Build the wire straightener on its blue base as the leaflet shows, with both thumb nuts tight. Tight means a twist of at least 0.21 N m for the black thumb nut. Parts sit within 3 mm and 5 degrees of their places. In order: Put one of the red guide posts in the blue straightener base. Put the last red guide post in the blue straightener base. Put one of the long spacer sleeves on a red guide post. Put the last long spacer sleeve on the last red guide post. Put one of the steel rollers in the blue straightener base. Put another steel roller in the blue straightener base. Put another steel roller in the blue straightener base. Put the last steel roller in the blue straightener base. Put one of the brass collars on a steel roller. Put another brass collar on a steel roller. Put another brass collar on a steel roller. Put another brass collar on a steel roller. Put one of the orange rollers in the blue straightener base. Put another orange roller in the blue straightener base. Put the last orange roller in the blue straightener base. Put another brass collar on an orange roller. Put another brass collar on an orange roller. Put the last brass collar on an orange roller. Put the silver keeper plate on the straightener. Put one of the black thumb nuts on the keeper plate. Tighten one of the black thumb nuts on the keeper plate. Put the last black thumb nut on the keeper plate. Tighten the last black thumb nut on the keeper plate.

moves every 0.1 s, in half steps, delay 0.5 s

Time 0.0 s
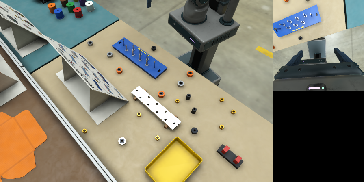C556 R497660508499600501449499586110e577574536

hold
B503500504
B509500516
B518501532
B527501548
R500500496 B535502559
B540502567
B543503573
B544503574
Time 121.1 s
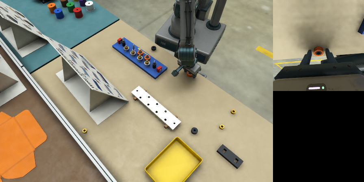C556 R560717425525594523432500574040e541587459

R466438521
R437434538
R415442553
R405458559502498500500
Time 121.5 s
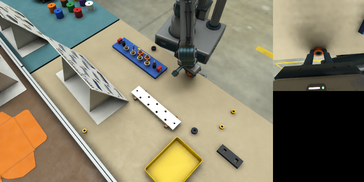C556 R560717425525594523432500574033e541587459

R400472562
R396478562500498500500
R396484564500498500500
R396488566
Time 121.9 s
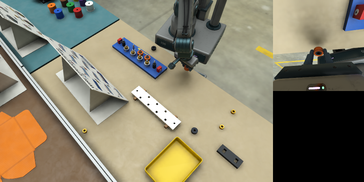C556 R553705429525594523433500574033e543581471

R394492565
R394494565500498500500
R394498563
R394502563500498502500
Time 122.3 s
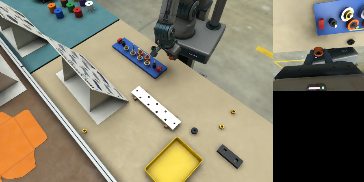C556 R532698442525594523432501573033e542577483

R396508562
R403514560502498502500
R430522543
R458524522500498502500
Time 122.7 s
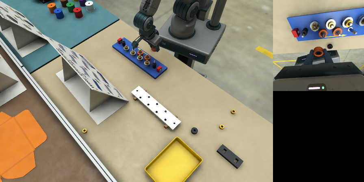C556 R510695456526594523431501573033e538577487

R481518510
R490510505
R496504502500500500500
R498502500
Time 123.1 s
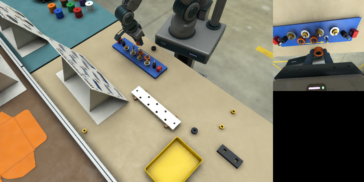C556 R489696469525594523431500572033e529580487

hold
hold
R500502500
R500506500
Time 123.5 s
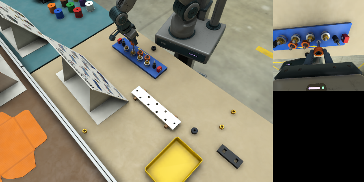C556 R483700472524594524430500571033e524582486

R500508500
R500510500
R500512500
R500514500
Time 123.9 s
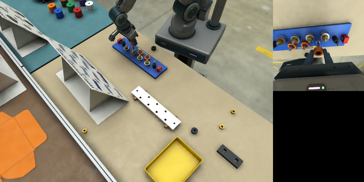C556 R483700472524594524430500571033e524582486

R500510500
hold
hold
hold
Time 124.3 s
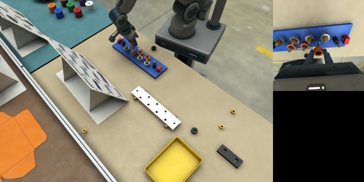C556 R483702472524594524430500571033e523582485

R500514500
R500530500
R500538500
R500534500
R500520500
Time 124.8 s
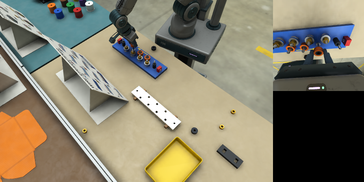C556 R483704472524594524430500571033e522583484

R500510500500500500514
R500502500500500500506
hold
hold
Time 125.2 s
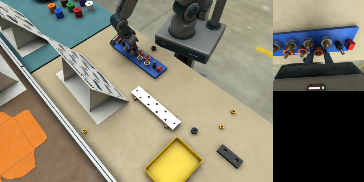C556 R483710472525594524430500571033e518585483

R500496500
R500476500
R500456500
R502450498
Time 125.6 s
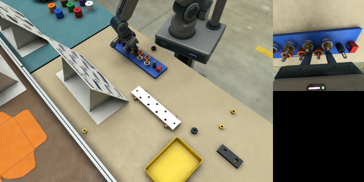C556 R483712472525594524430500571039e516586481

R505458491500498500500
R513468467502488498500
R522474440502476498500
R525480409504460498500
